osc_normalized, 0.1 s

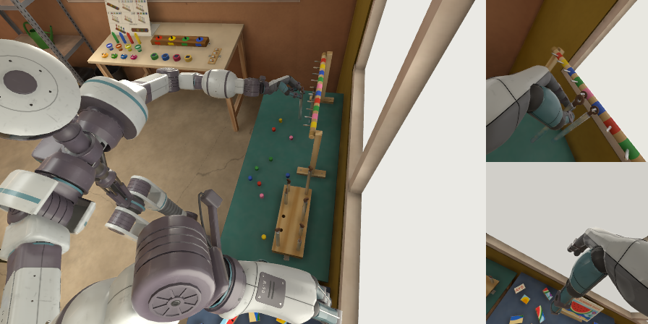R 710 -264 745, 0 0 -100, 100 0 0, 119, tips 21 -14 152, 30 130 154, 6 130 155. L 624 709 298, 90 -28 -34, -30 -95 0, 2, tips 22 -41 153, 24 -72 155, 9 -56 79. Base. Camera 717 -313 1253, -24 50 -83, 96 26 -13

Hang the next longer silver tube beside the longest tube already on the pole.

[0.000, 0.000, 0.000, 0.000, 0.000, 0.000, -1.00, 0.000, 0.000, 0.000, 0.000, 0.000, 0.000, 0.000, 0.000, 0.000, 0.038, 0.113, -0.010, -0.004, -0.002, 0.053, 1.00, 0.000, 0.000, 0.000, 0.000, 0.000, 0.000, 0.000, 0.000, 0.000, 0.000, 0.000, 0.000]
